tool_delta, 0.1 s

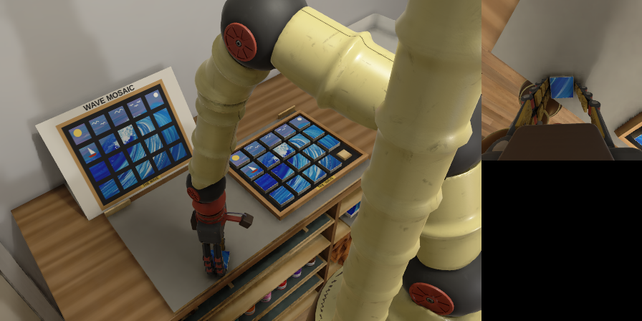R -101 903 568, 0 100 0, 14 0 99, 59. Base. Camera 940, -3 70 71, 100 5 0

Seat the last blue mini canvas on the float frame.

R500500500500500500488 B500500500
